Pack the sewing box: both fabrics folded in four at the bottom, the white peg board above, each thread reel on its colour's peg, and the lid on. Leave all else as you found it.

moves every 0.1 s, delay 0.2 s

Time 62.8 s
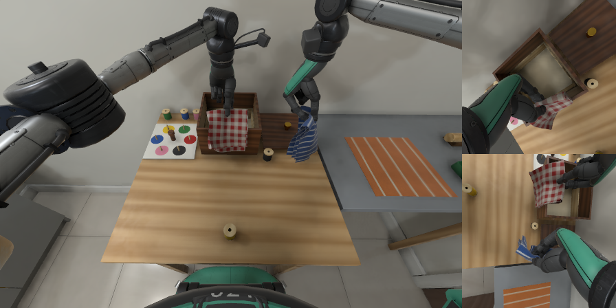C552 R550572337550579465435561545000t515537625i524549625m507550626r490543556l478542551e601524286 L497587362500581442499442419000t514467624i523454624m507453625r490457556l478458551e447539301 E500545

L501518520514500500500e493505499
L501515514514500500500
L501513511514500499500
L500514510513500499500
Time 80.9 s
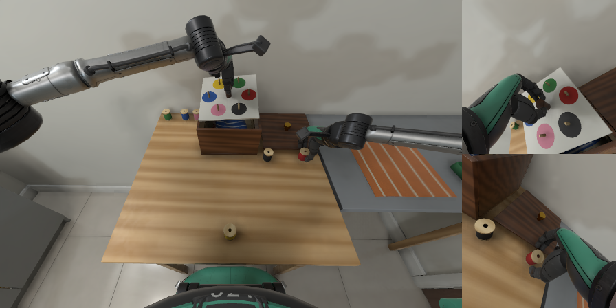C552 R565617346500600500501500600046t515517624i523577625m506577625r490540566l478538559e620535265 L498571373511596524500524403015t515471624i524443626m506440625r490457556l478458551e417537296 E500545

L504511501502500498500
L502511500
L498509500
L496507499
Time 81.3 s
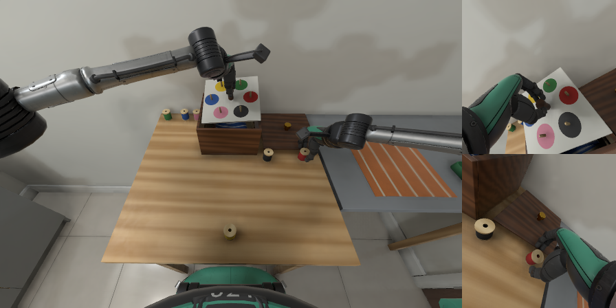C552 R565617346500600500501500600046t515517624i523577625m506577625r490540566l478538559e620535265 L499575374513596526500526403015t515471624i524443626m506440625r490457556l478458551e417539296 E500545

L495505498
L496504498
L499506498500499504500
L503510499500498508500t502484495i498510496
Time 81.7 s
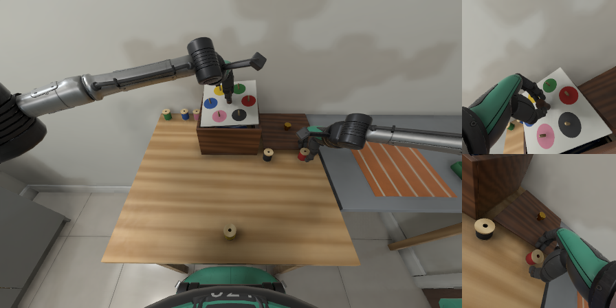C552 R565617346500600500501500600046t515517624i523577625m506577625r490540566l478538559e620535265 L498578373514596526500526404015t515471624i524443626m506440625r490457556l478458551e416541295 E500545

L505514498500498508500
L504518498500499506500e511502504
L503519498500499504500e507504502
L502519499e505506501
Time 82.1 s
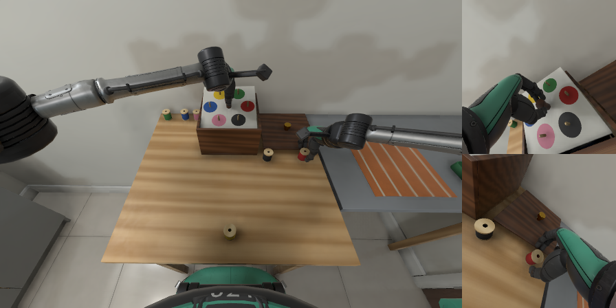C552 R564617346500600500501500600046t515517624i523577625m506577625r490540566l478538559e620535265 L498583373504596526500526403015t515471624i524443625m506440625r490457556l478458551e419541296 E500545

L501517501496500500500e505506501
L500516503492500500500e507503502
L500515506488500500500
L500516508486500500500
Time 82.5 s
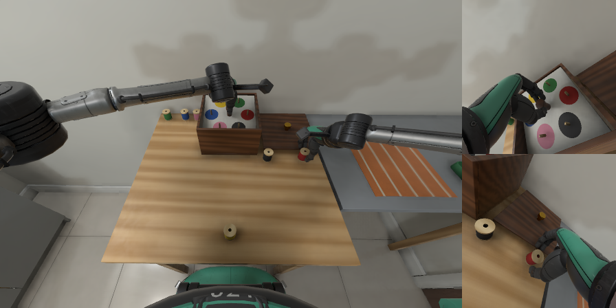C552 R565617346500600500501500600046t515517624i523577625m506577625r490540566l478538559e620535265 L499591373502597522500522403015t515471624i524443625m506440625r490457556l478458551e422543297 E500545

L500513507487500500500
L500511504491500500500
L500508502m500505498
L500506501499500500500
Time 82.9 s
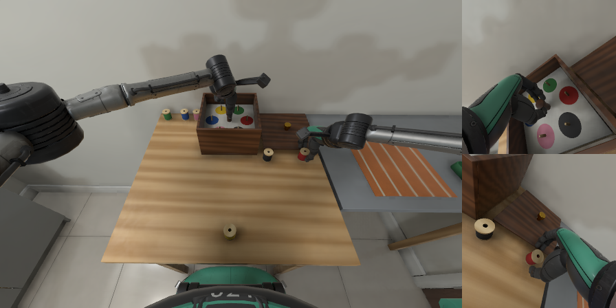C552 R565617346500600500501500600046t515517624i523577625m506577625r490540566l478538559e620535265 L499597375502600504500504400015t515472624i524444625m506440625r490457556l478458551e427544298 E500545

L500503500
hold
hold
Rt500503500i500498500m500498500 L500502500t502488497i498507497m500505498
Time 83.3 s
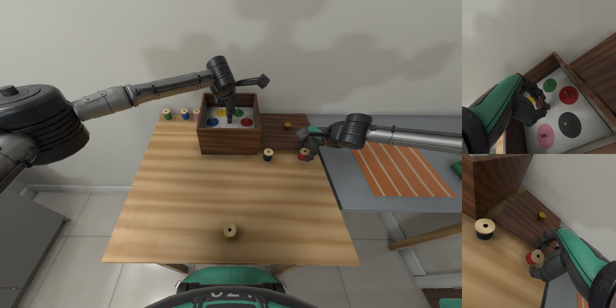C552 R565617346500600500501500600046t515517624i523577625m506577625r490540566l478538559e620535265 L499599375502600502500502400015t515472624i524443625m506440625r490457556l478458551e429545299 E500545

Rt500509500i500492500m500492500 Lt501496499i499502499m500502499
Rt500511500i500489500m500489500 Lt500501500i500499500m500499500
Rt500502500i500499500m500499500 Lt500501500i500499500m500498500
Rt501507499i500498499m500498499r500500498l501501499 Lt500501500i500498500m500498500
Rt501513497i499494499m500495498r500500497l501501497 Lt500502500i500498500m500498500
Rt501516496i499492499m500492498r500500497 Lt500505500i500493500m500494500r500501501l500501501
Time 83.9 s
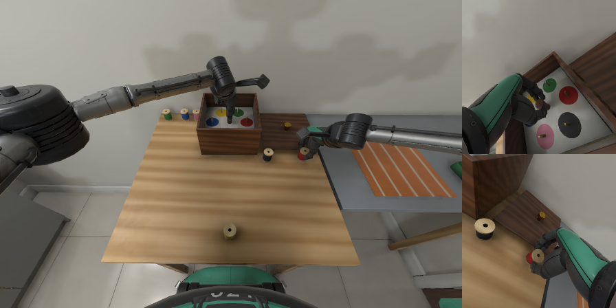C552 R565617346500600500501500600029t515525624i524569625m506569625r490540566l478538559e620535265 L499599375502600502500502400019t515474624i524442625m506438625r490457556l478458551e429546299 E500545

Rt501513497r500500497l501500497 Lt500510500i500485500m500489500r500501502
Rt501514496i499492498m500492498r500500497 Li500486500m500490500r500502506l501502505
Rr500500497l500500498 Lt500503500r500501504l501501503
Ri499492498r500500497l500500498 Lm500497500r500501507l501501505
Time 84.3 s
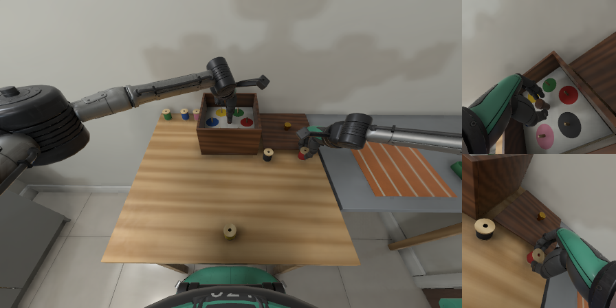C552 R565617346500600500501500600025t515529624i523568625m506569625r490540563l479539556e620535265 L499600375502600502500502400031t515479624i524434625m506431625r490458557l478459552e429546299 E500545

Rl500500498 Ll500501504
R500497499r500501497l500501498 L500497500l500501504
R500485500 L500486500r500500502
R499470501e502488496 L498473500
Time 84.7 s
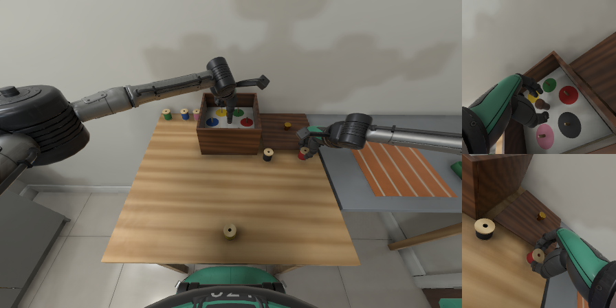C552 R565617346500600500501500600024t515529624i523568625m506568625r490540559l479539554e620535265 L499600375502600502500502400042t515482624i524425625m506425625r490460564l479461557e429546299 E500545

R495456503r499501499l500501499 L491465505
R491449505 L482465511e491482500
R485447509 L469475519
R479449512r500501499l500501499 L460487525
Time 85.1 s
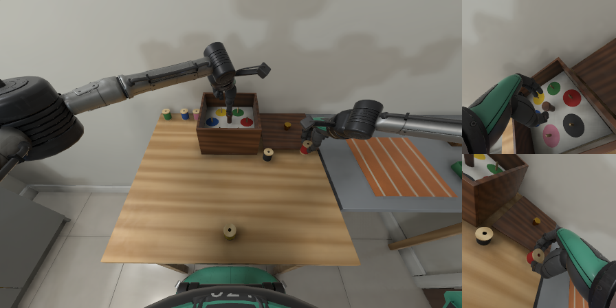C552 R564606347500600500501500600024t515529624i523568625m506568625r490541557l479541552e621531263 L498591376502600503500503400042t515482624i524425625m506424625r490460566l478461559e427542299 E500545

R472456517 L454497529500499499500
R465464521e477482531 L455501529501497498500
R458478525500500499500e469482537 L457508526503493497500
R454490527 L461514523506489496500
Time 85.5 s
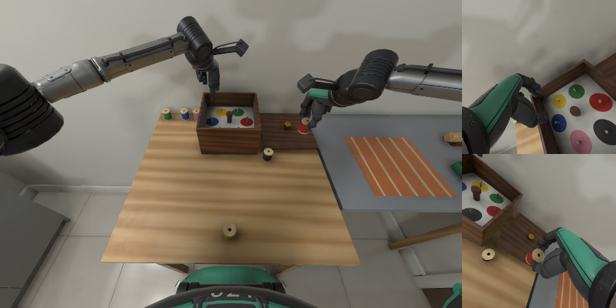C552 R556585351499600500501500600024t515529624i523568625m506568625r490542556l478542551e618525268 L483584385502600502500502400042t515482624i524425625m506424625r490460566l478461560e422539298 E500545

R452498528 L471521516508487496500
R452500528 L479525511509486496500
R451500528e455498532 L486526507509486496500
R453502527e454499528 L488524506509486496500
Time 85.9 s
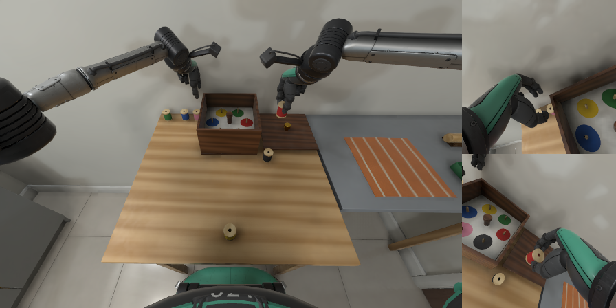C552 R537580362500600499500501600024t515529624i523568625m506568625r490542556l478542551e604521283 L467589395507599509514508401042t515482624i524425625m506424625r490460566l478461560e418542296 E500545

R461511523 L490521505507488497500e500510498
R472523518 L492517504505491498500
R485528510 L497508503
R496529503 Lm500497500
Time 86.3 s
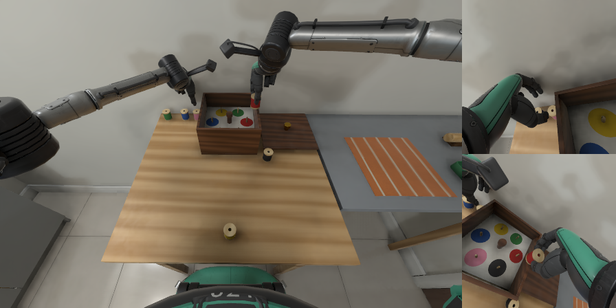C552 R518581372500600499500501600024t515529624i523568625m506568625r490542556l478542551e585520295 L462599398509597523533519408042t515482624i524425625m506425625r490460566l478461560e417548294 E500545

R501518501
R501508500 L500500501499500500500
Lm501497500
hold
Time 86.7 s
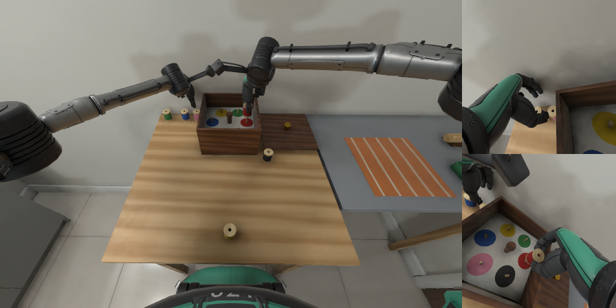C552 R514592375500600500501500600024t515529624i523568625m506568625r490542556l478542551e580526298 L461601399508596526537521410042t515482624i524425625m506426625r490460566l478461560e417549294 E500545

hold
hold
R501500501 Lm500496501
R501500502
hold
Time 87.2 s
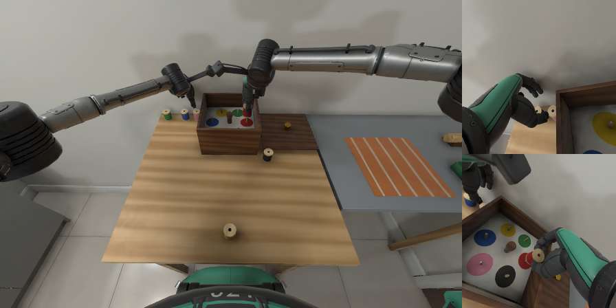C551 R514592375500600500501500600024t515529624i523568625m506568625r490542556l478542551e581526298 L461601399508596526538521410042t515482624i524425625m506426625r490460566l478461560e417549294 E500545

hold
hold
R500502499501500501500
R500505498 Lm501497499
R501508498501500501500
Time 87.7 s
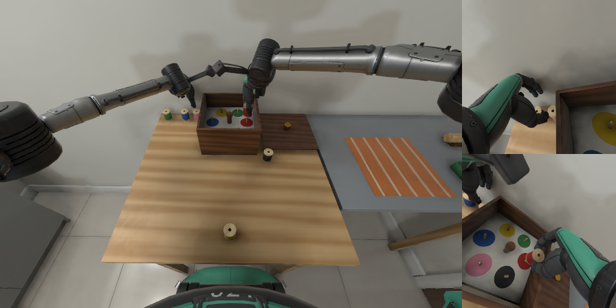C552 R514592375500600500501500600024t515529624i523568625m506568625r490542556l478542551e581526298 L461601399508596526538521410042t515482624i524425625m506424626r490460566l478461560e417549294 E500545

R500510499
R500512500
R500513501
R500513501
